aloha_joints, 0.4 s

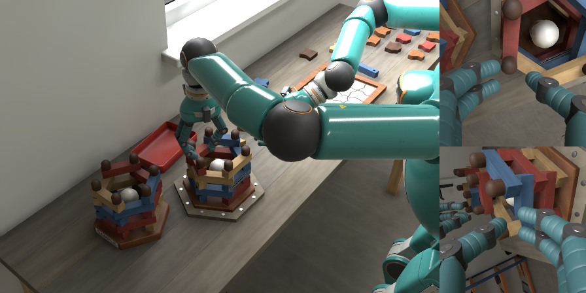R joints 82 32 -81 112 18 -51 -108, 462 149 148, 56 66 -51, -33 -39 -86, 11, tips 0 -15 146, 12 13 147, -12 13 147. L joints 94 65 -80 82 -81 86 -93, 538 292 183, 0 1 -100, -63 -77 -1, 26, tips 0 22 146, 12 -21 147, -12 -21 147. Torso joints 477. Base. Camera 81 1032 924, 37 -67 -65, -88 -48 0
[1.634, 1.140, -1.388, 1.428, -1.418, 1.501, -1.628, 0.21, 0.000, 0.022, 0.146, 0.012, -0.021, 0.147, -0.012, -0.021, 0.147, 1.425, 0.555, -1.412, 1.953, 0.318, -0.885, -1.891, 0.09, 0.000, -0.015, 0.146, 0.012, 0.013, 0.147, -0.012, 0.013, 0.147, 0.477, 0.000, 0.000, 0.000]

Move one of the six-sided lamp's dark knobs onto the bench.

[1.633, 1.140, -1.388, 1.426, -1.418, 1.500, -1.629, 0.21, 0.000, 0.023, 0.146, 0.012, -0.021, 0.146, -0.012, -0.021, 0.146, 1.421, 0.541, -1.415, 1.930, 0.312, -0.876, -1.892, 0.09, 0.000, -0.015, 0.146, 0.012, 0.013, 0.147, -0.012, 0.013, 0.147, 0.477, 0.000, 0.000, 0.000]
